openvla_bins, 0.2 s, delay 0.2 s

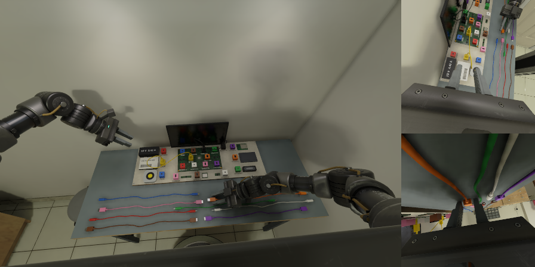R 68 314 784, -79 43 45, 7 78 -62, 26. L -315 32 722, 61 45 65, 8 78 -62, 29. Base. Head -5 52. Camera 826, 0 -62 -79

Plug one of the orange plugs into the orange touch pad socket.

128 128 128 128 128 128 0 128 128 128 128 128 128 67 128 128 128 128 128
